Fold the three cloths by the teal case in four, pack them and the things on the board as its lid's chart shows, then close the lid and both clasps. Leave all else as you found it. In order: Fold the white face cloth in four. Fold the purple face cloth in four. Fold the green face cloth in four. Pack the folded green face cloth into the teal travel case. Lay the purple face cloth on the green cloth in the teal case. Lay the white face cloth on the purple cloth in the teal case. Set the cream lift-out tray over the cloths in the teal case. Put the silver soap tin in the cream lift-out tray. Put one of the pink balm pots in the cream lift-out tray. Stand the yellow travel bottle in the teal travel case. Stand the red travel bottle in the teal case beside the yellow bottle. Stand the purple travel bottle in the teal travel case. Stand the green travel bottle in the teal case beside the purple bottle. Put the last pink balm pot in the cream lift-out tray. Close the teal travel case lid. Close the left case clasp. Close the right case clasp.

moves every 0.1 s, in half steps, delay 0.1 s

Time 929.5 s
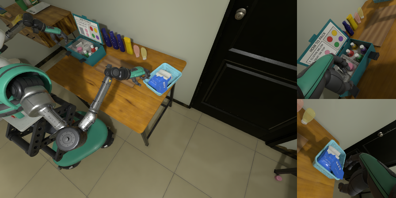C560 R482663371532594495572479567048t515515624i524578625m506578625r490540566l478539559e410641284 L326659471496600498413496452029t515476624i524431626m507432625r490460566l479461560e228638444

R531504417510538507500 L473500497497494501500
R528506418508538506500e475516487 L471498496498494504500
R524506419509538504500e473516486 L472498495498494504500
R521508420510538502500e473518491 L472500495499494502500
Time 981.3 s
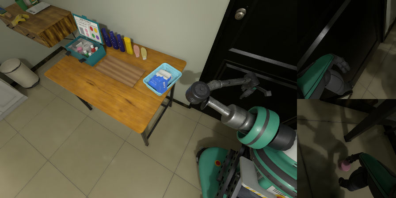C560 R732870247473596488596528505064t520528625i524606624m507606625r490540566l478539559e709738226 L648709368489599489417484447029t515476624i524431626m507432625r490460566l479461560e551649340

R496492498500500504500
R496496500
hold
hold
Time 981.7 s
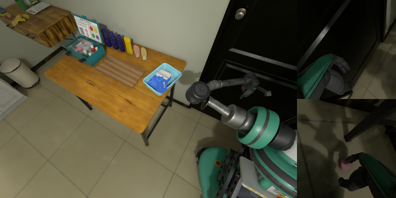C560 R731869247471595489595530505064t520528625i524606624m507607625r490540566l478539559e709737223 L648709368489599489417484447029t515476624i524431626m507432625r490460566l479461560e550649340

hold
R500500500
R500502500
hold
R500504500
hold
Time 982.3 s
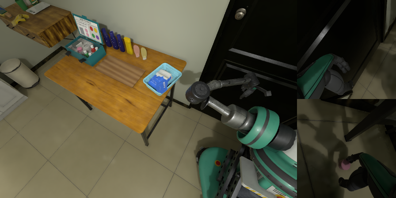C560 R731869247471595489595530506063t520528625i524606624m507606625r490540566l478539559e709737223 L648709368489599489417484447029t515476624i524431626m507432625r490460566l479461560e550649340

R500500500
R498498499
hold
hold
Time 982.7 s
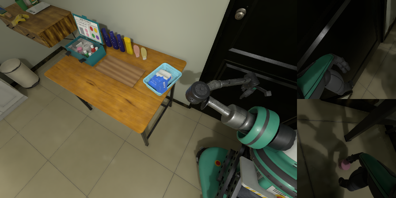C560 R731869247471595489595530505063t520528625i524606624m507606625r490540566l478539559e709737223 L648709368489599489417484447029t515476624i524431626m507432625r490460566l479461560e551649340

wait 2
R502500501
R504502502
R506502501
R506502501
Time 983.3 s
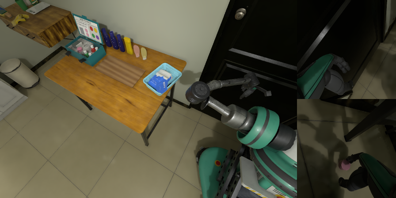C560 R732870247471595489595530505063t520528625i524606624m506606625r490540566l478539559e709737224 L648709368489599489417484447029t515476624i524431626m507432625r490460566l479461560e550649340

R506502501
R506502501
R507504499
R509504499
